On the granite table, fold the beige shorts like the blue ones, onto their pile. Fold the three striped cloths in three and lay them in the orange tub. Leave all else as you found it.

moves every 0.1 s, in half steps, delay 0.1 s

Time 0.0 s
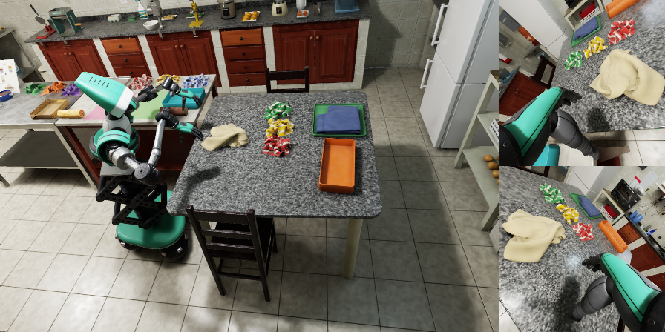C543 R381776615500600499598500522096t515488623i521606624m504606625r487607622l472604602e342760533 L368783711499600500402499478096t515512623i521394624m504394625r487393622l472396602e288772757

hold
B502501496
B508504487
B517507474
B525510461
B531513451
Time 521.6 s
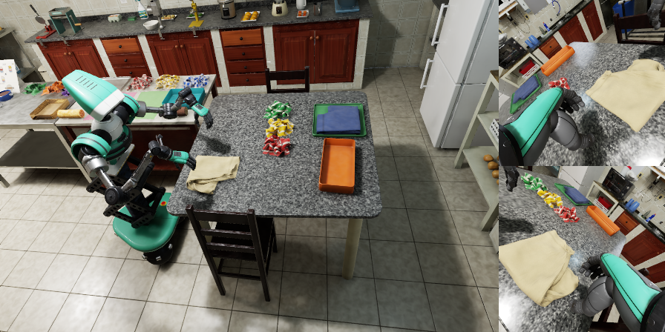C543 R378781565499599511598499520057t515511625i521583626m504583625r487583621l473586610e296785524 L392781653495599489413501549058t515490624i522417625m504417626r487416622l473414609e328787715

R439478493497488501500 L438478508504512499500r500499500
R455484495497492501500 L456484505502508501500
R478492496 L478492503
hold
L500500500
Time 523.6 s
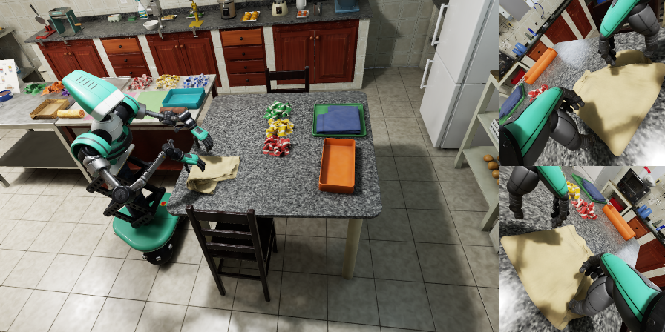C543 R384806584499600500596501528060t515510625i521584626m504585625r487585621l473586610e298793533 L391806628499600500417499556060t515490624i522416625m504415626r487415622l473413609e328795704

R513576517 L509574480
R509562512 L507562487
R504544506 L503544492
R502522501 L501522498
L500506500
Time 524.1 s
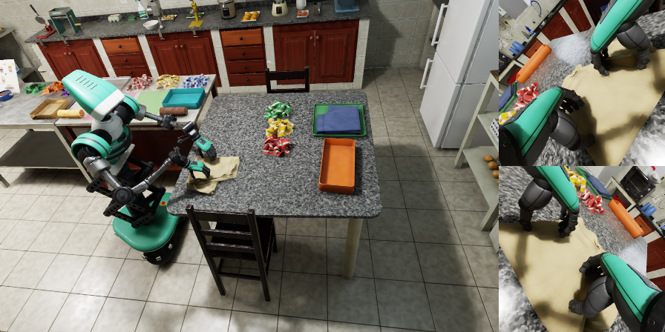C543 R387823588499600500596501528060t515510625i521584626m504585625r487585621l473586610e296798537 L393823624500600500417500556060t515490624i522416625m504415626r487415622l473413609e324800701

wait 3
R500500500 L498500499
R500502500t501499500 L498502499
R500504500
L500502500
R499502502 L500502500
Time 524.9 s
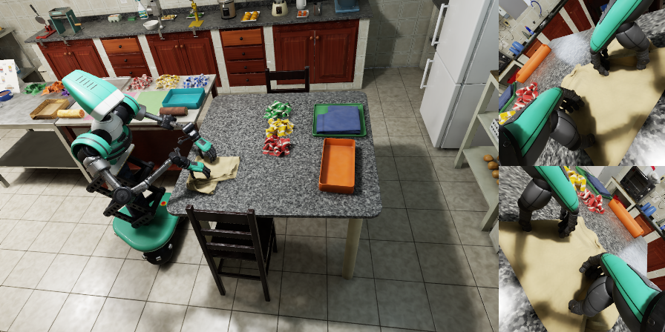C543 R388824588499600500596501528060t515509625i521584626m504585625r487585621l473586610e296799537 L393824623500600500417500556060t515490624i522416625m504415626r487415622l473413609e324800701

R499504502 L500504500
hold
R498504499 L500502500
L500502500
R500504500t500501500
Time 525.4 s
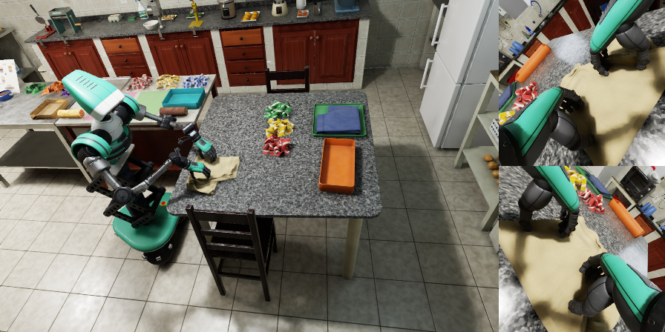C543 R387825588499600500596501528061t515509624i521584626m504585625r487585621l473586610e296799537 L393825623500600500417500556060t515490624i522416625m504415626r487415622l473413609e324801701

hold
R498502499
R494502500t499501500 L496500501
R489502500 L489502502
R484502503 L484502503
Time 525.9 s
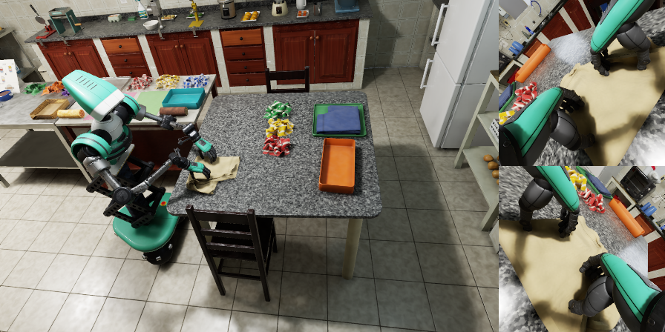C543 R387826588499600500596501528060t515510624i521585626m504585625r487585621l473586610e295799537 L393825623500600500417500556060t515490624i522416625m504415626r487415622l473413609e324801702

R482502504 L482500504
R478502503t500499500m501499500 L480502503
R476502502i500499499 L475502504t500501500
R473502503t500498499 L473502503
R473502503m500499500 L473502503
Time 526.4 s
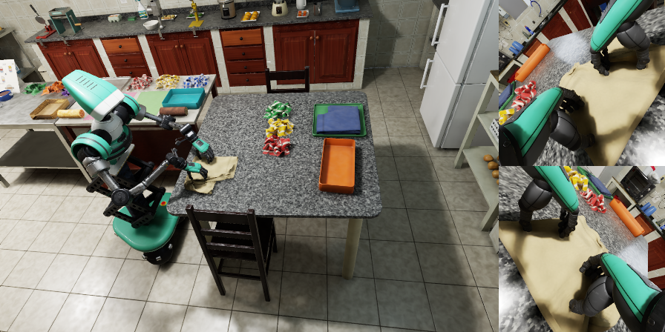C543 R382826588499600500596501528059t514511624i521585626m504585625r487585621l473586610e292800535 L388826624500600500417500556059t515490624i522416625m504415626r487415622l473413609e321802704

R473502505t501498500 L475502504
R473502505t501498500 L475502506
R473502503500500500500i500499501 L473502505
R473502503t501498500 L473502503
R473502503 L473502503
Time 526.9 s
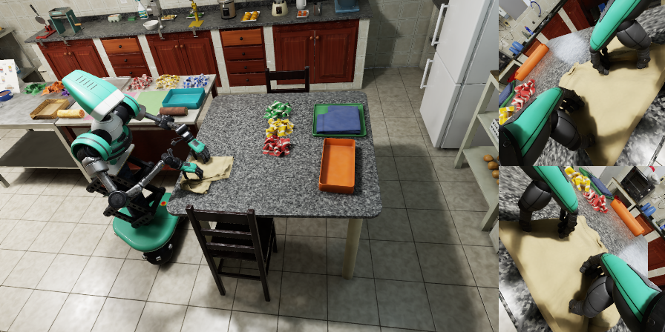C543 R376826590500600500596500528060t515510624i521584625m504584625r487585621l473586610e288801533 L381827625500600500417500556060t515490624i522416625m504415626r487415622l473413609e318804707

R473502503t501497501 L473502503t501502500
R473502503 L473500503
R473502505 L473502503
R473502503t500498500 L475502506
R475504504i501500500 L477500505
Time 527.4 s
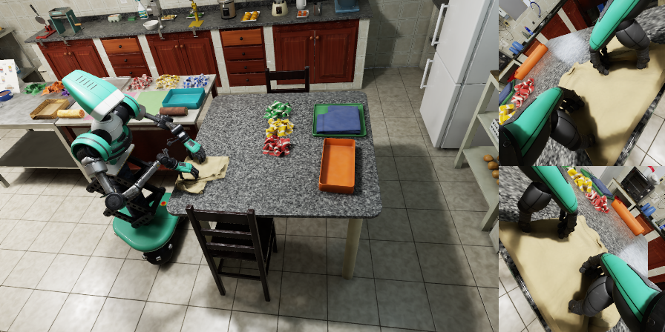C543 R369826591500600500596500528060t515509625i521584626m504584625r487585621l473586610e284802531 L374827626500600500417500556060t515491624i522416625m504415626r487415622l473413609e315806710

R478502503 L480502503t500501500
R480502503m499500500 L480502501
R484504503 L484502503
R489504502i500500499 L489502502
R494502500
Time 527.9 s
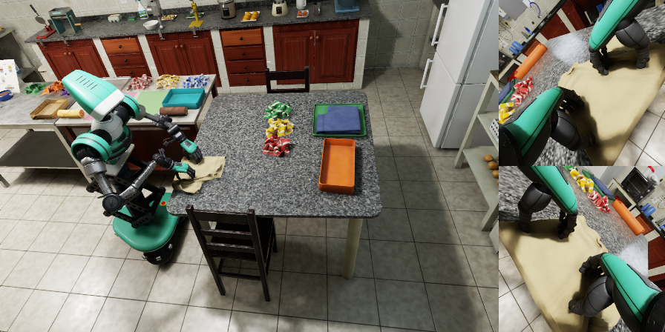C543 R364826592500600500596500528060t515509624i522584626m504584625r487585621l473586610e281803529 L369827627500600500417500556060t515491624i522416625m504415626r487415622l473413609e312806712

hold
Ri499500500 L500500500
Rm501499500 Lm501500499
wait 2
Li499500500
Ri500500501
hold
R498502499
R496502501 L496500501
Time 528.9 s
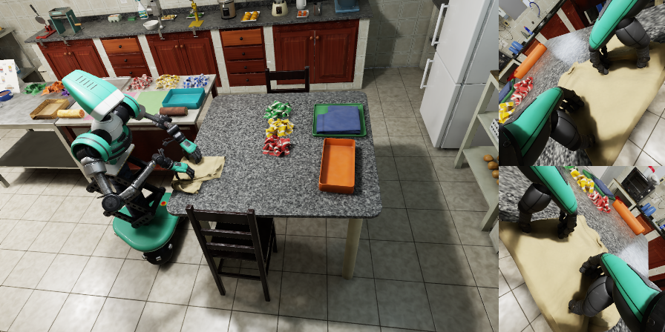C543 R363826592500600500596500528060t515509624i521584626m504584625r488585621l473586610e280803529 L368827627500600500417500556060t515491624i521416625m505415625r487415622l473413609e312806713

R491504501 L491502501
R489504502i501500500 L489502502
R487502502 L487502502
R487502502 L487500502m499500501
R487504502 L487502502t500501500
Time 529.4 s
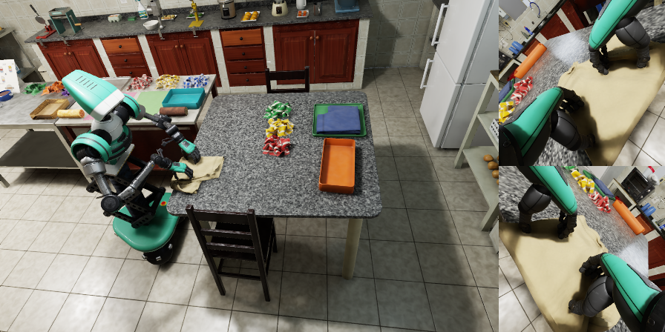C543 R360826592500600500596500528060t515509624i521584626m504584625r488585621l473586610e279803528 L366828628500600500417500556060t515491624i521416625m505415625r487415622l473413609e311807713

Ri500500499 Li501500500
hold
hold
hold
R498492499501500498500m499500500 L499490502501500498500
R498478499501500496500 L499476502499498497500
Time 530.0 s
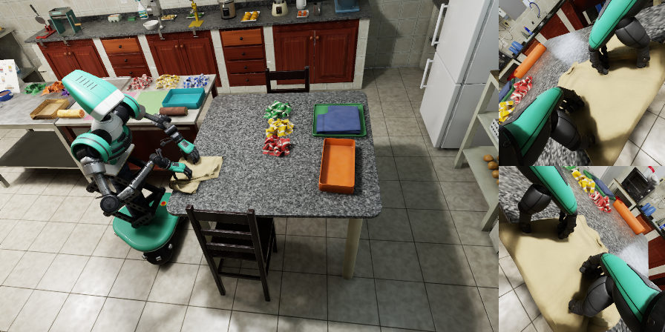C543 R359826592500600500596500528060t515509624i521584625m504584625r488585621l473586610e278803528 L365828628500600500417500556060t515491624i521416625m504416626r487415622l473413609e310807714

R499462497503500492500 L499460504496498494500
R498452493502502488500t500500499 L498450506493498491500i499500500
R494448487504504482500t500501500m501500500 L494446511490496486500t500499500
R490450481505504479500 L493446514490496481500
R487454472505506479500 L491450518488494479500
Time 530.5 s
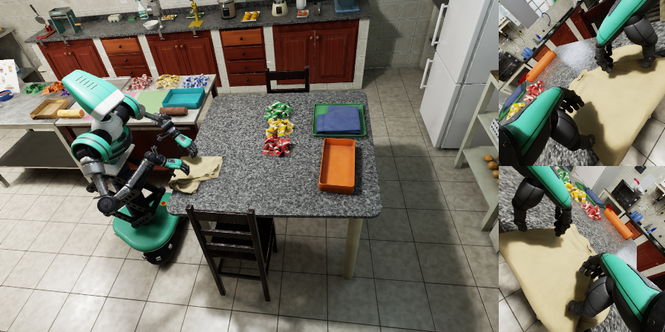C543 R358816590510599503596489526061t515508624i521584625m504584625r488585621l473586610e277801525 L364816629508599494416510554061t515491624i521416625m504415626r487415622l473413609e310806716

R484460467505506480500 L491456520490494481500
R485470471505504485500 L491468518492496487500
R487478478504502489500 L495476513493498489500
R493490489502502494500 L497488508
R499496496
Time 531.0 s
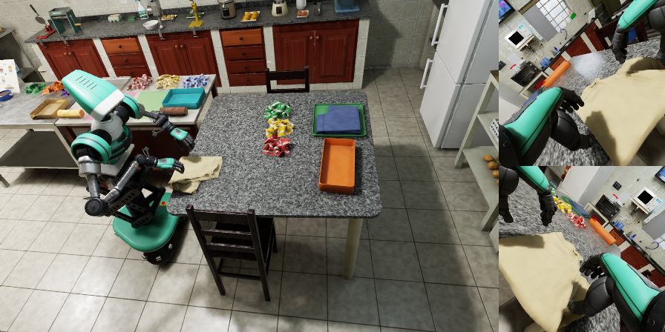C543 R355807584525597506594475522061t515509624i521584625m504584625r488585621l473586610e266796518 L363807633522597487417526550060t515491624i521416625m504415626r487415622l473413609e306805723

hold
R500500500
B499500500
B491499500
B477497500
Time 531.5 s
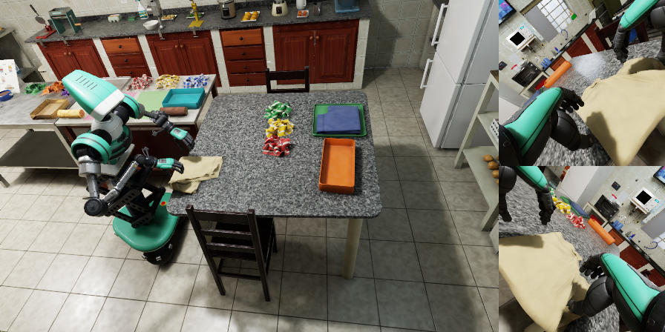C543 R355807584525597506594475522061t515509624i521584625m504584625r488585621l473586610e265796517 L363807633522597487417526550060t515491624i521416625m504415626r487415622l473413609e305805723

B462494501
B450493501
B443492501
B443492501
B449492502
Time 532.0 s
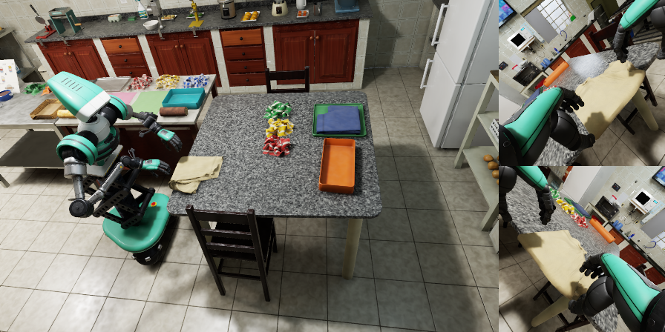C543 R332807584525597506594475522061t515509624i521584625m504584625r488585621l473586610e245796518 L340807634522597487417526549060t515491624i521416625m504415626r487415622l473413609e285805724

B459494501
R505502498500500500500 B473496500
R506502500
hold
hold
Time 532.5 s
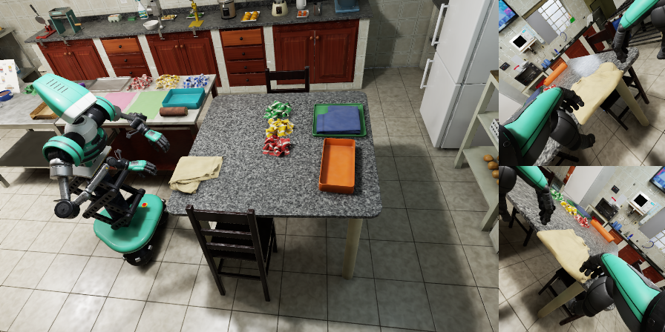C543 R316807585526596506594474522061t515509624i521584625m504584625r488585621l473586610e226795517 L324806634523597487417526549060t515491624i521416625m504415626r487415622l473413609e266805724

hold
hold
L494496500
hold
hold
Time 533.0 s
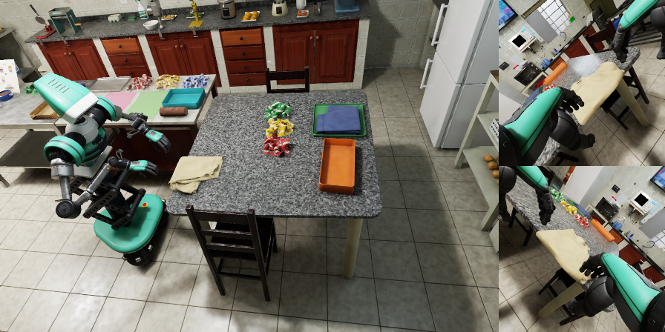C543 R317807585525597506594474522061t515509624i521584625m504584625r488585621l473586610e227796518 L324807634522597487417526549060t515491624i521416625m504415626r487415622l473413609e267805724

hold
hold
hold
R502504501502500494500 L501504503495500496500
R505508504507502487500 L504508506491500490500
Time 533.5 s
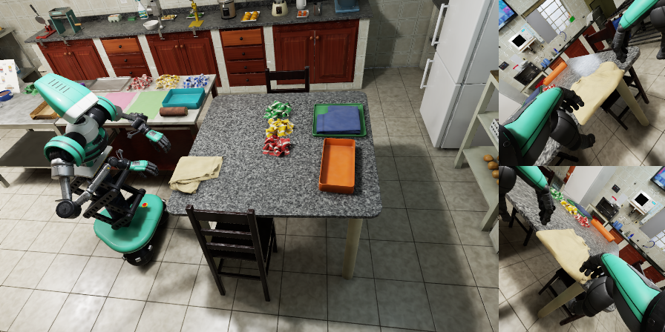C543 R317807585525597506594474522061t515509624i521584625m504584625r488585621l473586610e227796518 L325807634522597487417526549060t515491624i521416625m504415626r487415622l473413609e267805724

R505512504511502481500 L507514509485498484500
R506516506513502475500 L509516512481498481500
R508520507512502472500 L511518512478498477500
R509520505514504473500 L511518510478498477500
R509520505514504473500 L511520510478498477500
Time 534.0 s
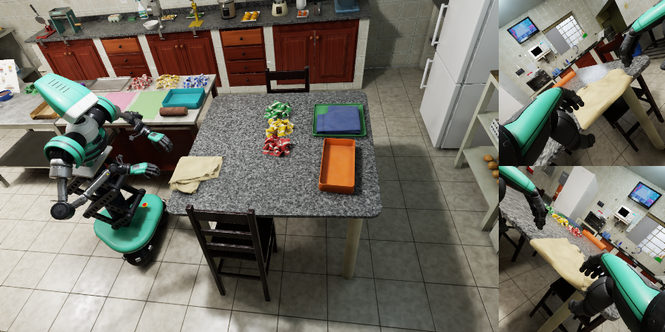C543 R320811586544589515587454517061t515509624i521584625m504584625r488585621l473586610e217798519 L328811636537589473422546542060t515491624i521416625m504415626r487415622l473413609e255805731

R509520505515502471500 L509520510478498477500
R509520505515502471500 L508522507478498477500
R509520503514504473500 L511522506478498477500
R509522503514504473500 L511520506478498477500
R509522503512502472500 L511520506478498477500
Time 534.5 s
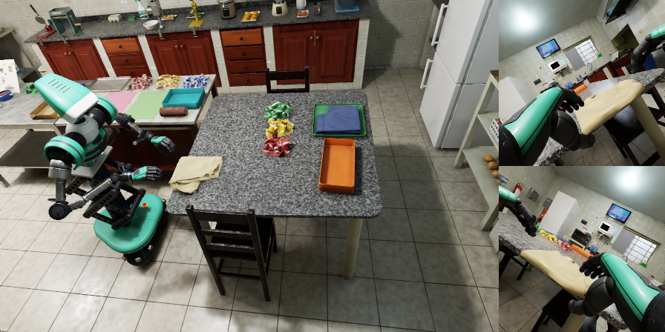C543 R323815588564573524574433508061t515509624i521584625m504584625r488585621l473586610e204807529 L331815637554573458433567530060t515491624i521416625m504415626r487415622l473413609e238809731

R508522503514502473500 L509522503478498477500
R508520501515504471500t500499500i500501501m500502500r500501500l500502500 L509522503480498478500t500502500i500499500m500499500r500498500l500498500
R510522501508504471500 L508522501483498477500
R509522503504504470500t500498500i500502500m500503500r500503500l500503499 L509522499486496474500t500503500i500497500m500498500r500497500l500498500
R509522503503504469500t500498500i500502500 L509524499489496471500m500498500l500499500
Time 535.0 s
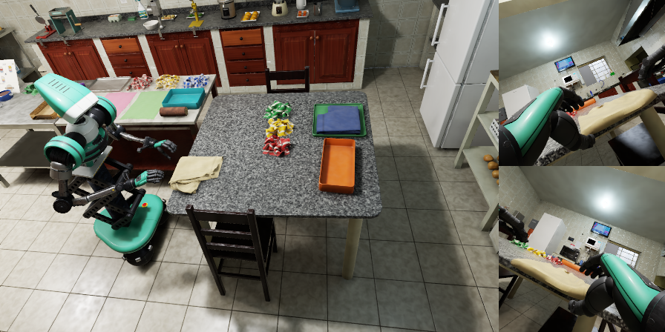C543 R326820589580552529555416500063t515508624i521585626m504586625r487586621l472589609e194818552 L334820638567552448448584516062t515492624i521415625m504415626r487414622l473411609e221818715

R509522503500504470500t500497500i500503500m500503500r500503500l500502499 L510524497492496469500t500502500m500498500r500498500l500499500
R509522503498504470500t500497500i500503500r500503500l499504499 L508524496491496471500t500503500i500497500m500497500r500497500l500497499
R510522501498504470500t500497500m500502500 L508522496491496471500r500498500
R510522501500504470500t500497500i500503500m500503500r500503500l499506498 L508522494491496471500t500504500i500496500m500496500r500497500l500496499
R510520501500504470500t500497500e537510534 L508520494491496471500t500502500i500498500e523508453
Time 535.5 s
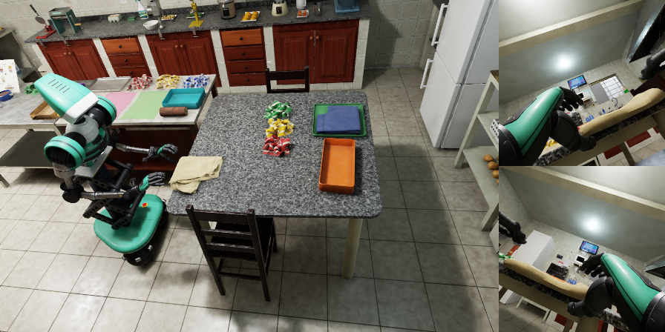C543 R329825589592528525530405498070t515504624i521589625m504589625r487590621l472591609e195822575 L336825637580528447471596507070t515495624i521411625m504411626r487410622l473408608e214823691

R510518501501504475500t500497500i500503500m500503500r500502500l500503499e533508516 L508516496494496476500t500503500i500498500m500497500r500497500e528506476
R506512500500504483500e527506503 L507512498495496483500l499498499e523504489
R504504501499502491500r500501500 L504506499497498490500i500499500
R500502500
hold
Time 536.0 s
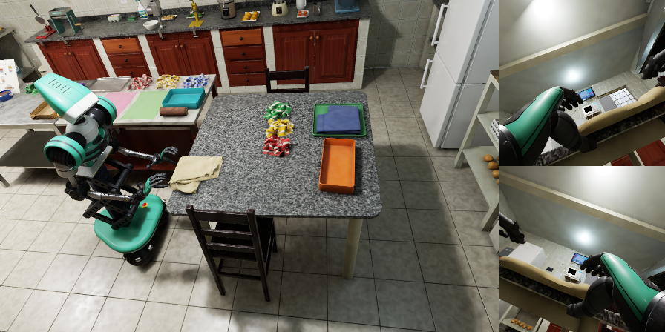C543 R331828589597513523514401498076t515501624i521592625m504592625r487592622l472594607e202824580 L338828636585512449487599502076t515499624i521408625m503408626r487407622l473409609e219824683

hold
hold
R513500500e512502489 L511500498
R525500501e524506479 L523502495501500503500e523504508
R537500498e533506472 L534502493e535506515
R540500495r500499500l500499500e537506473 L539502493t500499500r500501500l499497499e543506517
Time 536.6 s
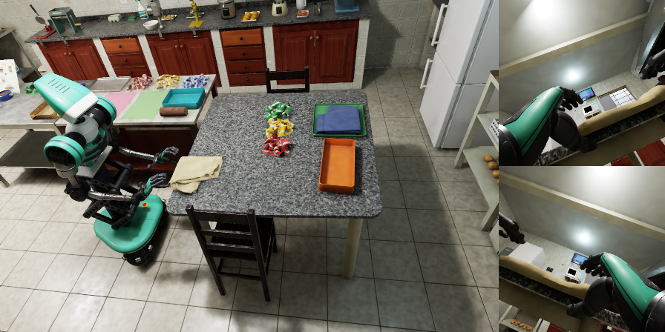C543 R333828589597513523514401498076t515501624i521592625m504592625r487593622l472594607e205825578 L340828636585513449486599502076t515499624i521408625m503408626r487407622l473409609e222825684

R538496494t500505500i500498500m500498500e535504472 L538494494i500501500m501501500e543504515
R529494496t500502500r500498500l500499501e528502474 L531492496t500497500i500502500m501502500r500502500l499500500e537502515
R518488498t500506500i499497500m500498500r500497500l500498501e516500478 L520486497t500495500m500501499r500503500e522500514
R509482499t501517500i499490500m500494500r500495500l500495502e505498485 L509480499t501484500i500508500m500504499r500505500l500503501e510500514
R503476499t500503500i500496500m500495500 L503476499t500496500i500504500m500504500e504500514
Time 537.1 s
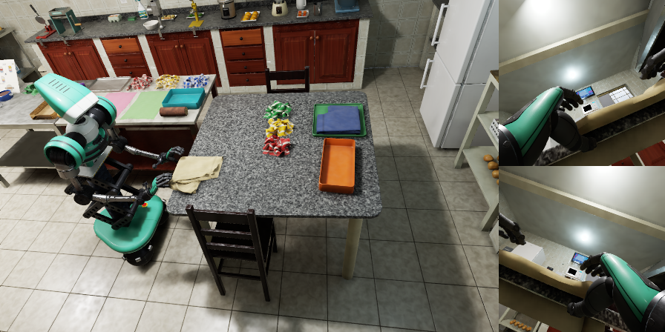C543 R342827588597513523514401498071t515504624i521590625m504591625r487591621l472593608e212825571 L349827635585514449486599502072t515496624i521410625m504409625r487409622l473410609e231826688

R500474500t500508500i500495500r500495500l500495500 L500476500t500493500i500504500r500506500l500503500e501500515
R503476499t499496500m500498500r500498500l500499500 L502478501t501483498i500510500m500508500r500507500l500505500
R504478499t500504500i500497500r500494500l500496500 L503480499t500498500i500505500m500504500r500504500l499501499
R507484498t501516497i500491499m500495499r500494500l500495500 L507482498m500505500r500503500l499497498
R511488498t500503500i500496500m500495500r500496500l500496500 L511486498t500498500i500503500r500506500l499499498
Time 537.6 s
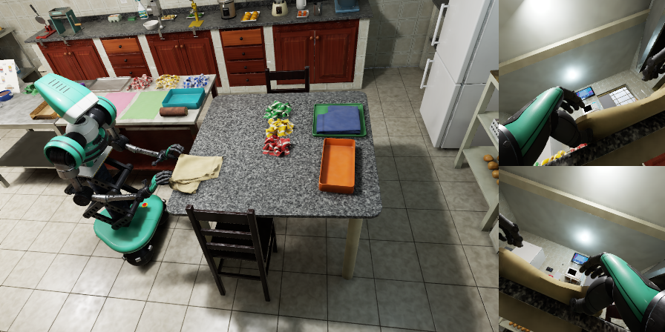C543 R342821588597513523514401498057t515512625i521583626m504585625r487584622l473587609e212825569 L350822635585514449485599503045t516479624i521421626m504417625r487418622l474419611e231825691

R516492497i500497500m500495500r500497500l500497500 L515492499t500488498i500506499m500503499r500507500l499504498
R516498497t499497501i500498501m500496501r500495500l500497500 L516500497t500497500i500504500m500504500r500504500l499497498
R513502498i500497500m500495500l500496500 L514502496m500505500r500502500l499500499
R511504500t500504500i500495500m500495500r500495500 L511502498t499503501i500503501r500503500l500503500
R507504498t500504500m500495500r500496500l500497500 L506504500i500503500m500505500l500505500
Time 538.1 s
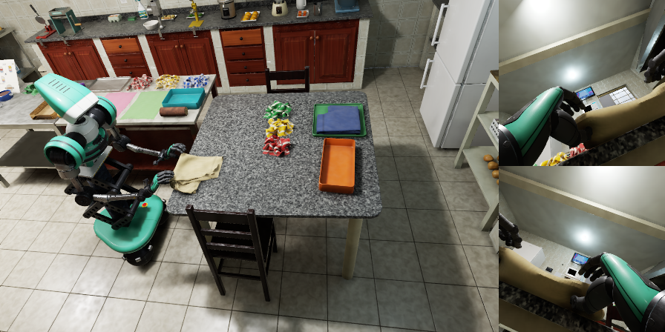C543 R346820587597513523514401498046t515517625i521577626m504579625r487577622l473580610e215825569 L353820634585514449486599502039t516477624i521425625m504421625r487424622l472418609e234825690

R503506499t500508499i500495500m500499500r500495500l500494500 L504506501t500496500i500505500m500505500r500505500l500504500
R501506498t501520495i500489498m500495499r500495500l500493500 L502506501l500504500
R500506500t500503500i500495500m500496500l500498500 L500506500t500496500i500505500m500504500r500505500l500505500
R500506500t499500501i500497500m500496500r500496500l500496500 L500506500t500496500m500504500r500504500l500505500
R500506500t499497502i500498501m500496501r500495500l500495500 L500506500t500496500i500506500m500504500r500505500l500504500
